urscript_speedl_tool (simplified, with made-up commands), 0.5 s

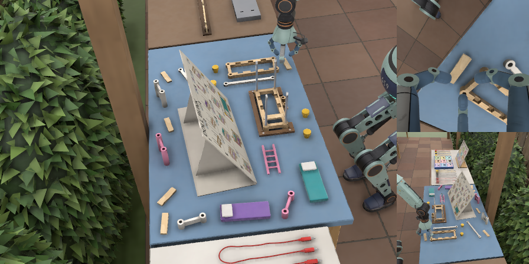R 231 1125 1488, -1 100 0, -96 -1 -27, 43, tips 0 -30 132, 26 15 133, -25 15 133. Base. Camera 1164, -7 71 70, 100 10 0

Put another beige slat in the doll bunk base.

speedl(in_tool([0.007, -0.018, 0.062, 0.00, 0.00, 0.10]), a=5)
rq_move(177)
set_thumb([0.000, 0.000, 0.000])
set_index([0.000, 0.000, 0.000])
set_middle([0.000, 0.000, 0.000])
set_base([0.000, 0.000, 0.000])
